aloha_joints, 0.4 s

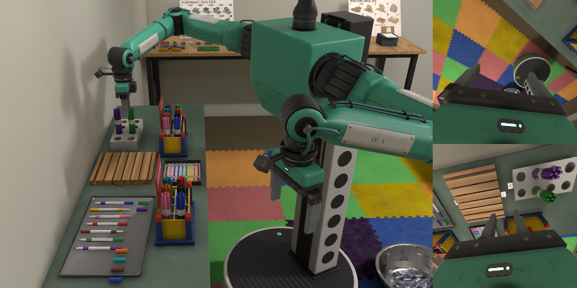R joints 98 68 -106 107 -89 81 -118, 540 -401 196, 0 0 -100, -40 -92 0, 38. L joints 122 89 -108 113 96 -102 25, 436 515 321, 0 0 -100, 0 -100 0, 110. Torso joints 654. Base. Camera 880 1067 850, -39 -79 -48, -90 44 0
[2.127, 1.549, -1.893, 1.975, 1.676, -1.779, 0.434, 1.00, 1.712, 1.184, -1.843, 1.860, -1.556, 1.418, -2.066, 0.35, 0.654, 0.000, 0.000, 0.000]

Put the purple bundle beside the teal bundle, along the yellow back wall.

[2.128, 1.548, -1.892, 1.974, 1.677, -1.781, 0.434, 1.00, 1.726, 1.279, -1.884, 1.707, -1.549, 1.400, -2.313, 0.35, 0.653, 0.000, 0.000, 0.000]
